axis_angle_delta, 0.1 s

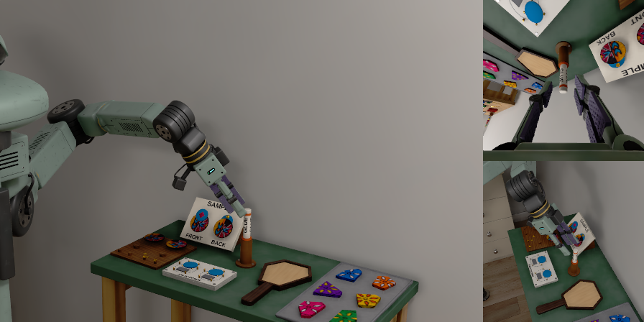R 624 -311 146, 46 -36 -81, 62 79 0, 39. Camera -756 -1289 757, 78 55 -29, 58 -81 3

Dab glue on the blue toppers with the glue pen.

position: 0.2 -0.2 -0.5; gripper: 3.5
